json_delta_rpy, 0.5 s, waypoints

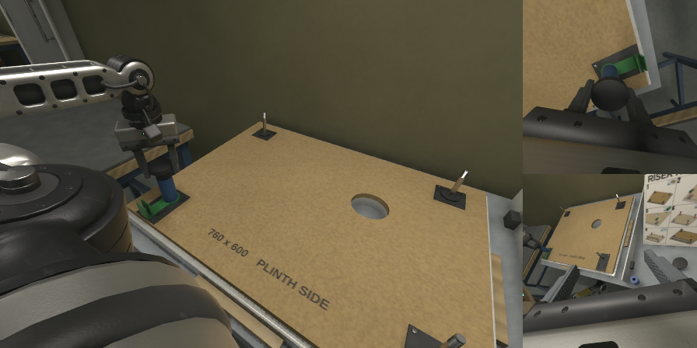R 296 -258 1137, 52 62 -58, 63 -74 -22, 110. L 203 552 900, 1 1 -100, -93 38 0, 52. Base. Head 50 38. Camera 95 67 1232, 51 60 -62, 77 -64 0

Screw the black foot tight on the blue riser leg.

{"right": {"position": {"x": 0.6, "y": 0.2, "z": -0.1}}, "left": {"position": {"x": 0.3, "y": -1.8, "z": 0.4}, "rotation": {"roll": -0.1, "pitch": 0.6, "yaw": -45.7}, "grip": 0.43}}
